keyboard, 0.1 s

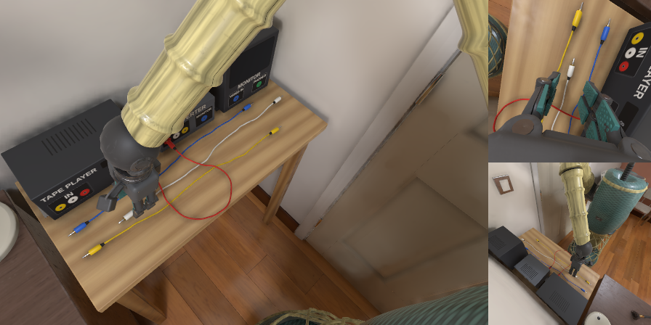R -178 612 284, -18 98 6, -70 -17 69, 44. Camera 679, 8 84 54, 100 -9 0

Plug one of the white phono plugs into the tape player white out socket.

> a1 f4 k1 l1 x18
